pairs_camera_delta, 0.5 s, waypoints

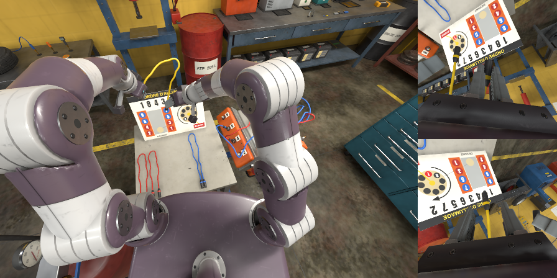R -153 -153 676, -64 5 76, -72 29 -63, 50. L -270 -177 617, -10 -2 100, -90 -42 -10, 15. Base. Head 0 57. Camera 1748, 0 -54 -84

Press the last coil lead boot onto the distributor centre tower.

R: position x=-19 y=-3 z=+26 rotation rx=+0.1 ry=-0.1 rz=+0.1 | L: position x=+1 y=+0 z=+0 rotation rx=+0.1 ry=+0.0 rz=+0.0 grip=-15 | base forward=+0 left=+1 turn_left=+0.0
